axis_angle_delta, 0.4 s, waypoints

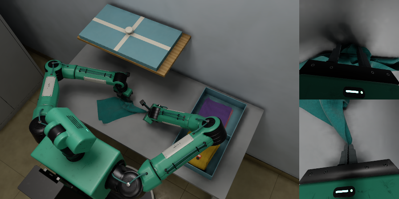R 513 -25 22, 23 50 -84, 97 -6 23, 2. L 537 160 15, -1 1 -100, 0 -100 -1, 44. Base. Camera -51 -509 1452, 39 32 -86, 52 -85 -8

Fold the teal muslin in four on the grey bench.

right position: 0.0 0.0 -0.1; rotation: 0.10 -0.17 -0.98 0.2; gripper: 0.0
left position: 0.0 0.0 -0.3; rotation: -0.18 -0.98 0.05 0.5; gripper: 3.4
base: 0.0 0.0 0.0
